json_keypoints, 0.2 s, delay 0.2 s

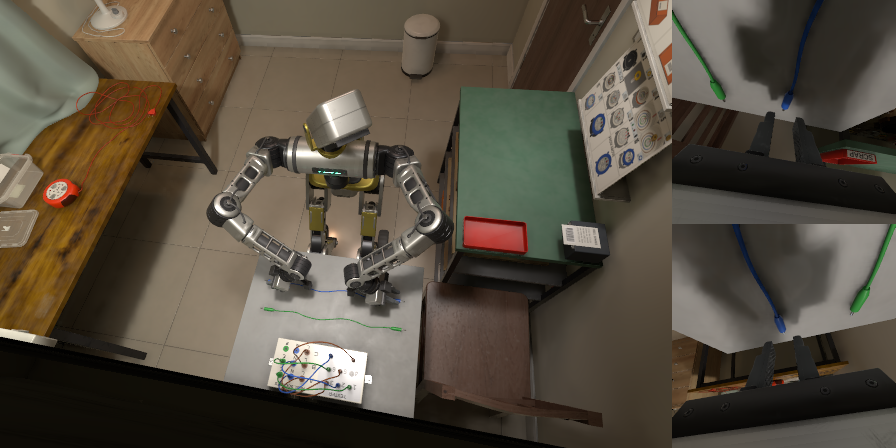R 426 -184 46, -2 -64 -76, 100 -3 0, 26. L 436 256 44, 1 64 -77, -100 2 0, 26. Base. Camera 797 219 1265, -44 -15 -88, -16 98 -9
{"right": {"points": [427.8, -106.7, 138.2, 403.0, -183.5, 46.4, 448.7, -184.6, 46.4]}, "left": {"points": [433.9, 178.9, 136.4, 412.7, 256.3, 44.3, 458.3, 255.4, 44.3]}, "base": [0.0, 0.0, 0.000]}

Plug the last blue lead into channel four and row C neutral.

{"right": {"points": [427.1, -107.4, 110.4, 402.3, -184.1, 18.7, 447.9, -185.3, 18.6]}, "left": {"points": [434.7, 179.3, 109.6, 413.4, 256.7, 17.4, 459.1, 255.8, 17.5]}, "base": [0.1, 0.0, 0.000]}
